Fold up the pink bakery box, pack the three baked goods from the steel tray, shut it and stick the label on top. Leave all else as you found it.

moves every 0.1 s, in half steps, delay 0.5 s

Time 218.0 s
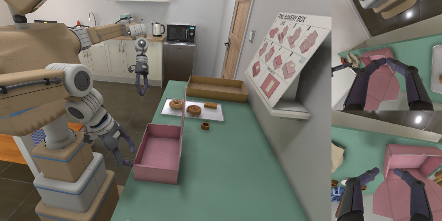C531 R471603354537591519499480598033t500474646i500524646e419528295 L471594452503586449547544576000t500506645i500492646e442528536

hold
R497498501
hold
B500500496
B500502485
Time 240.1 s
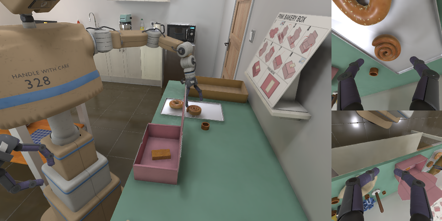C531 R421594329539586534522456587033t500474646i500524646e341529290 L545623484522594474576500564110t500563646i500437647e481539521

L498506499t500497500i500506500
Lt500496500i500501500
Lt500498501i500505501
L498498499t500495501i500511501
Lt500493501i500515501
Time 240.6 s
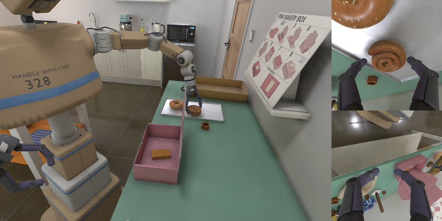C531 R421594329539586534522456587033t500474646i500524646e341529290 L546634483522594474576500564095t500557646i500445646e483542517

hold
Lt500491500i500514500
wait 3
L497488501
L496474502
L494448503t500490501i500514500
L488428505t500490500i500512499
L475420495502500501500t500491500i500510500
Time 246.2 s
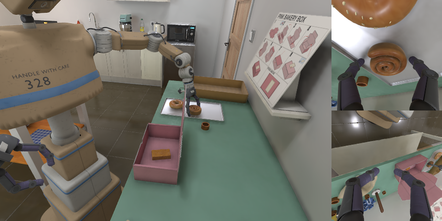C531 R421594329539586534522456587033t500474646i500524646e341529290 L546636484527594479560500580105t500560646i500439647e482544518

Lt500497500i500505500
Lt500497500i500499500
Lt500499500i500505500
Lt500495501i500511501
Lt500493501i500515501
Lt500492501
Lt500490500i500513500
hold
Lt500490500
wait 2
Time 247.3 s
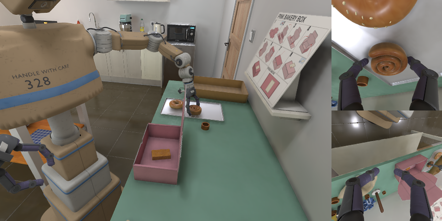C531 R421594329539586534522456587033t500474646i500524646e341529290 L546636484527594479560500580089t500555647i500449647e482543518

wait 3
L496496500
hold
hold
L497496501
hold
hold
L497490501
L496484500
L496474500
L494464503
L492444505
L487430502
L477428491501500503500
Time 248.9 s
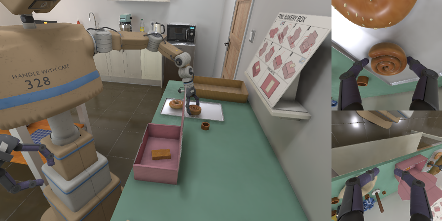C531 R421594329539586534522456587033t500474646i500524646e341529290 L546635484527594479560500580088t500554646i500449647e482543518

L462438478504502505500
L441452458506504510500
L422460443508506514500
Re503502499 L412466432507506516500e516482481
L413468428507506516500e521478473
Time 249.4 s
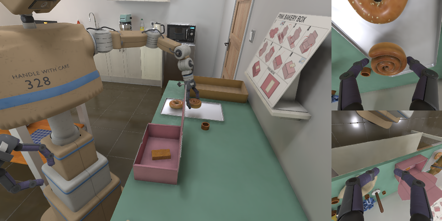C531 R421594329539586534522456587033t500474646i500524646e341529290 L544623484527594479560500580088t500554646i500449647e479540522

L414470422505506515500
L418474419506506513500e532476449
L422476412505506512500e534462441
L426476408503508511500e533448431
L433480405502508508500e531444419
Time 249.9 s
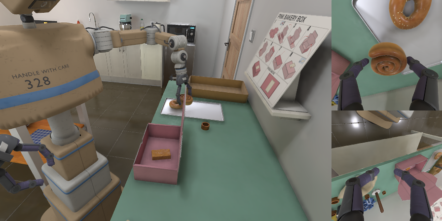C531 R421594329539586534522456587033t500474646i500524646e341529290 L527612472518597484563502578088t500554646i500449647e479536523

L440482405501506505500e528454412
L444484398498506503500e525468406
L449486393496508502500e522478404
L458490394496508500500e515482400
L463492393495506497500
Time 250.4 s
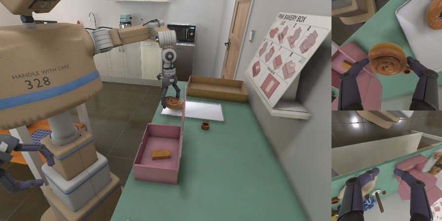C531 R421594329539586534522456587033t500474646i500524646e341529290 L507607450508599487567504574088t500554646i500449647e486527510

L470496389492506493500
L477498389492506490500
L487502388493508489500
L495502390491506488500
L500504389489506487500
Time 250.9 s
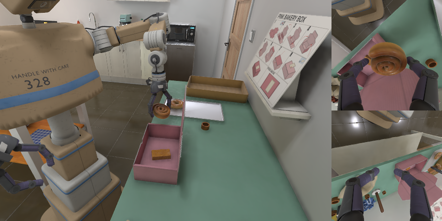C531 R421594329539586534522456587033t500474646i500524646e341529290 L494604423506599486571505570088t500554646i500449647e492519486

L505508389489506487500
L512512405492506486500
L519516428491504488500
L527518458
L530520485
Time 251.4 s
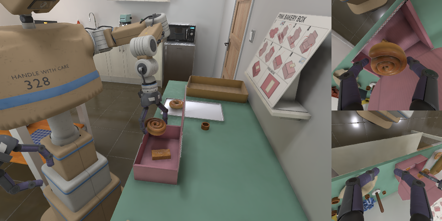C531 R421594329539586534522456587033t500474646i500524646e341529290 L491605393514597480575503566088t500554646i500449647e490519460

L522512502
hold
L500498504499500497500
hold
hold
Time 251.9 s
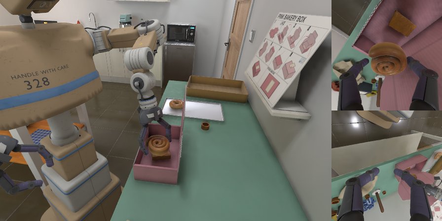C531 R421594329539586534522456587033t500474646i500524646e341529290 L495609373521594474578500563088t500554646i500449647e484524442

L500496504
hold
L501496505
L502496508
hold
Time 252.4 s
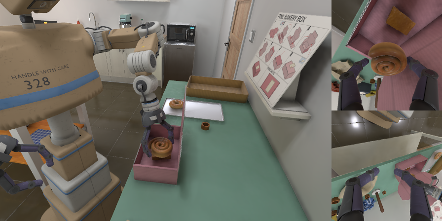C531 R421594329539586534522456587033t500474646i500524646e341529290 L496611373522594473578500563088t500554646i500449647e485525442

hold
hold
L509514505
L517530507
L513546505
L505554503
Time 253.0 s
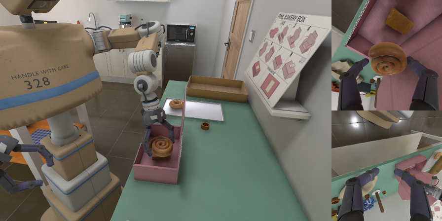C531 R421594329539586534522456587033t500474646i500524646e341529290 L497611374522594473578500563088t500554646i500449647e485525443

L501558498
L501558498
L500554500
L501546503
L500536504
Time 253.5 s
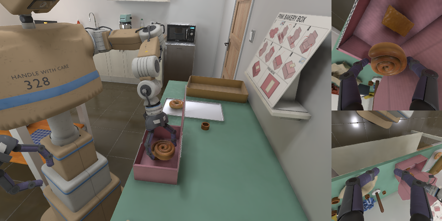C531 R421594329539586534522456587033t500474646i500524646e341529290 L499617374522594474578500563088t500554646i500449647e486529442

L500524504
L499512506
L499506506
hold
hold
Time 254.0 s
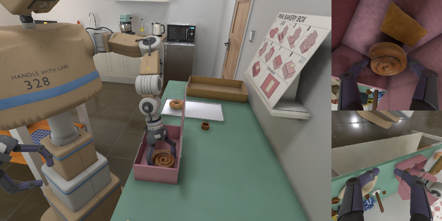C531 R421594329539586534522456587033t500474646i500524646e341529290 L500632373522594474578500563088t500554646i500449647e485540440

hold
Lt500496500i500507500
L499494502t500499500i500500501
L499492502t500502500i500498500
L499488502t500504500i500497500
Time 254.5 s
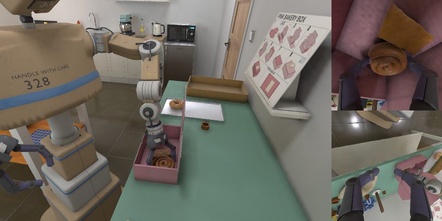C531 R421594329539586534522456587033t500474646i500524646e341529290 L500636374522594473578500563088t500554646i500449647e485543440

L498472503i500498500e500478500
L500454504
L498432503i500499500
L495416504t500499500i500499500
L485410505
L474416505i500499499
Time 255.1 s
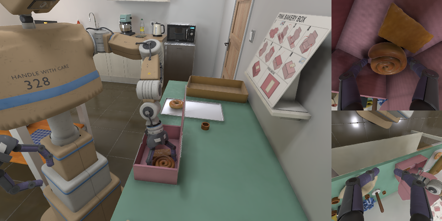C531 R421594329539586534522456587033t500474646i500524646e341529290 L500635374522594473578500563094t500557646i500446647e485542440

L480446507
L491476504
Li500499500
hold
hold
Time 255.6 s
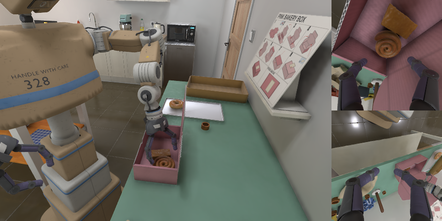C531 R421594329539586534521456587033t500474646i500524646e341529290 L499618374522594473578500563096t500558646i500445647e486530443

hold
L498498503
L498500503
hold
hold
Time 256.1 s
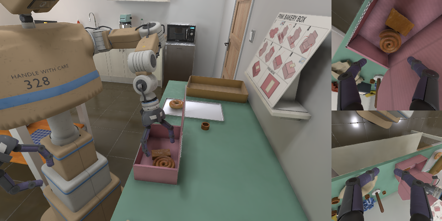C531 R421594329539586534522456587033t500474646i500524646e341529290 L496611374522594473578500563098t500557646i500443647e485526443

hold
L496492530502502504500t500512500i500488500
L494488561505502508500e517484542
L494482596508502510500e524476570
L494480621510504511500e526478590
L494480633511504513500e524486602
L496484637512504514500e516488607
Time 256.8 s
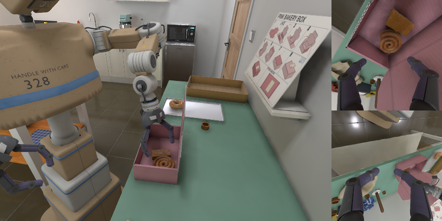C531 R421594329539586534522456587033t500474646i500524646e341529290 L496611374522594473578500563098t500557646i500443647e485526443

L502488635513506513500e509494607
L508490637512506512500e500498607
L513494635512504512500e493502607
L517498637511504509500e485506605
L520502635509506508500
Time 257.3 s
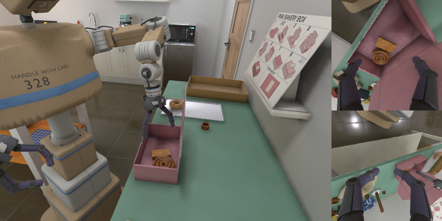C531 R421594329539586534521456587033t500474646i500524646e341529290 L495608399513597479579502561122t500570646i500431647e492521463

L524504633510506506500e472510595
L529508633510504506500e467508583
L532510630510504503500e465514575
L538514629509504501500
L543518625507504500500
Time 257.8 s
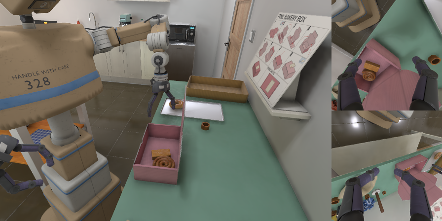C531 R421594329539586534522456587033t500474646i500524646e341530290 L497606434503599488582504557122t500570646i500431647e491521493

L546520622507504500500
L547524621508504498500
L549530614508504498500
L544534602506504497500
L530538564
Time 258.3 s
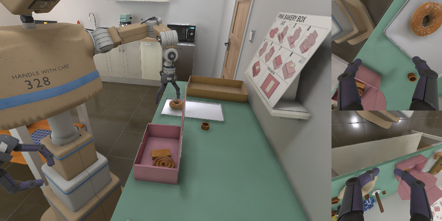C531 R421594329539586534522456587033t500474646i500524646e341530290 L506609468499600494584504554122t500570646i500431647e482526517

L511538525
L501524505
L500506500502500497500
hold
hold
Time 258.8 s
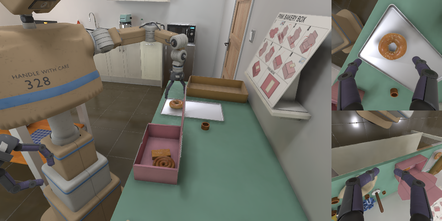C531 R421594329539586534522456587033t500474646i500524646e341530290 L518617498498600498586502551122t500570646i500431647e477533525

hold
hold
L497496498
L496494495
hold
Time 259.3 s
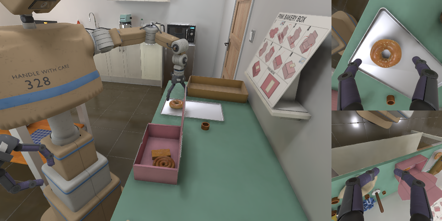C531 R421594329539586534522456587033t500474646i500524646e341530290 L520623501500600500586500550122t500570646i500431647e477534525

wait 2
L498520496
L497544494
L496552495
L497546498
L496526500e507514492
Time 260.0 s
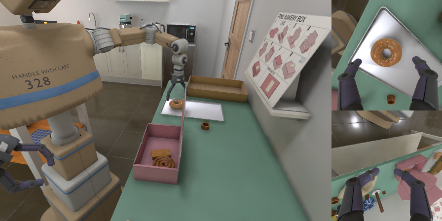C531 R421594329539586534522456587033t500474646i500524646e341530290 L520622500500600500586500550122t500570646i500431647e477534525

Le501510498
hold
hold
L498502499t500493500i500505500
L498508499
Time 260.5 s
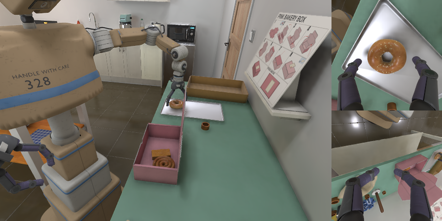C531 R421594329539586534522456587033t500474646i500524646e341530290 L520632500500600500586500550122t500570646i500431647e479536523

L498506499i500505500
Lt500498500i500505500
L497498501i500505500
Lt500498500i500505500
Lt500497500i500505500
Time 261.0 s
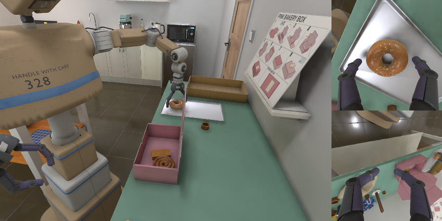C531 R421594329539586534522456587033t500474646i500524646e341529290 L520634500500600500586500550118t500568646i500433647e479538523

Lt500497500i500505500
Lt500497500i500505500
Lt500497500i500505500
Lt500501500i500501500
Lt500497501i500506501
Lt500493501i500512501
L497490498t500491501i500513501
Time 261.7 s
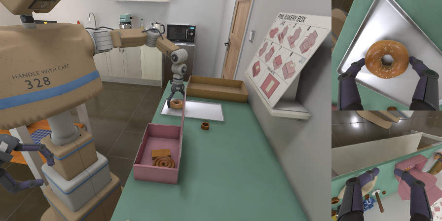C531 R421594329539586534522456587033t500474646i500524646e341529290 L520636500500600500586500550098t500559646i500444647e479538522

L498484499t500490500i500514500
L497474501t500490500
L497462501i500514500
L497444498
L496430495
L492428482
L487434462
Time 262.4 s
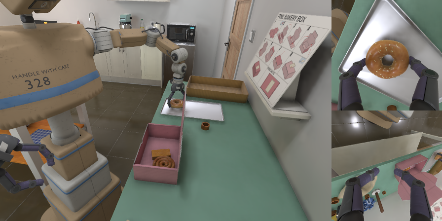C531 R421594329539586534522456587033t500474646i500524646e341529290 L520634500500600500586500550092t500556646i500448647e479538523

L478444434500500500500
L473454412498498499500
L470460401e527468462
L467464397497498501500e530458453
L467466395e532452442
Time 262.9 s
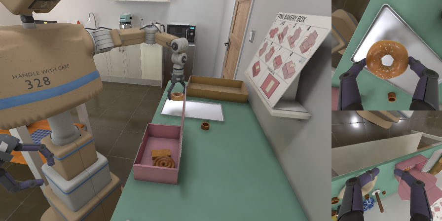C531 R421594329539586534522456587033t500474646i500524646e341529290 L519619497500600500586500550090t500555646i500449647e477535525

L466472396497498501500e530456437
L467476395e530462429
L468480393496500500500e528472424
L467486390496500500500e526476416
L468488393496498500500
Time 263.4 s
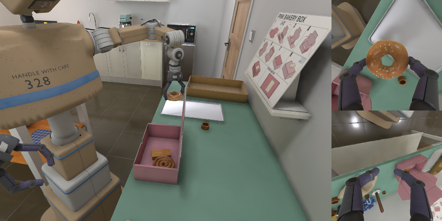C531 R421594329539586534522456587033t500474646i500524646e341529290 L512609474501600499586499552090t500555646i500449647e482528518

L467492395
L467496395497498498500
L468504393497498498500
L468508393
L471512399496498500500e497504403
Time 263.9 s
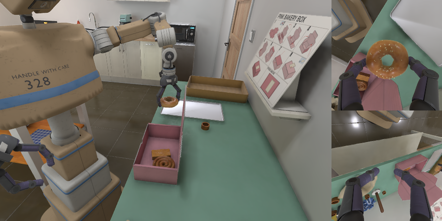C531 R421594329539586534522456587033t500474646i500524646e341529290 L504604446502600497585499552090t500555646i500449647e489519499

L474516413
L487522446497500498500
L499526478
L503518499
L501506505
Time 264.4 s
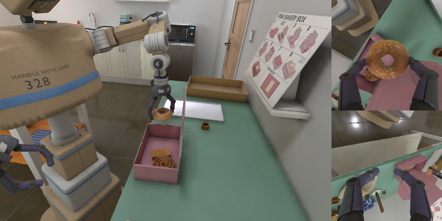C531 R421594329539586534522456587033t500474646i500524646e341529290 L496605417503600496584500554090t500555646i500449647e492517473

hold
hold
hold
hold
L500498504
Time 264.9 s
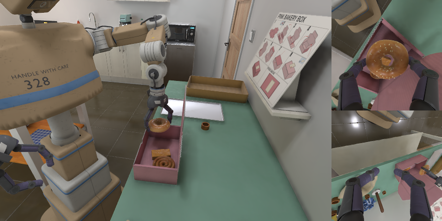C531 R421594329539586534522456587033t500474646i500524646e341529290 L494611407504600494584500554090t500555646i500449647e491520461

L500498507
hold
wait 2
L498512499
L500530496
L500546500
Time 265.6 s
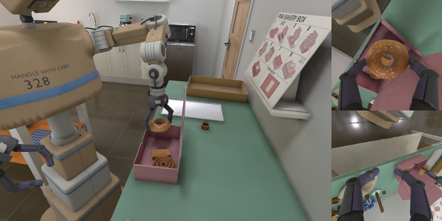C531 R421594329539586534522456587033t500474646i500524646e341529290 L494611408504600494584500554090t500555646i500449647e491520462

L501556505
L498560508
L496558507
L496552507
L498542503
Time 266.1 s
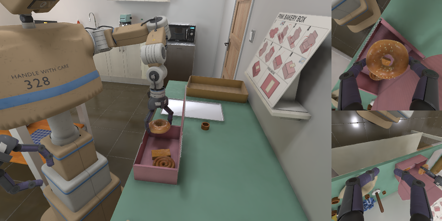C531 R421594329539586534522456587033t500474646i500524646e341529290 L494614407504600494584500554090t500555646i500449647e491522461

L499534502
L499522502
L497512501
L498506499e497498489
Le499496490
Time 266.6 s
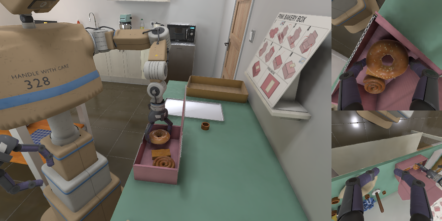C531 R421594329539586534522456587033t500474646i500524646e341529290 L494629408504600494584500554090t500555646i500449647e492532459

hold
hold
hold
Lt500496500i500506500
L499494502t500501500i500500501
